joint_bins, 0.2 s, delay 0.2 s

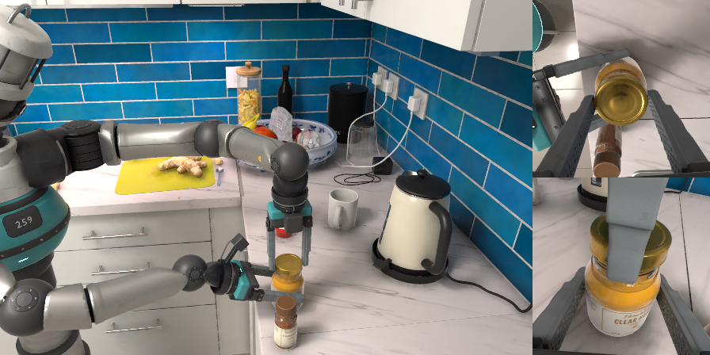R joints 59 -13 -80 58 -154 24 32, 495 331 952, 51 76 -40, 84 -55 3, 70. L joints 90 50 -80 70 -94 98 159, 491 324 1020, 1 1 -100, 65 76 1, 58. Torso joints 265. Camera 874 -238 1562, -55 70 -45, 79 62 0

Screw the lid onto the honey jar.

128 128 128 128 128 128 128 191 128 128 128 128 128 127 128 154 128
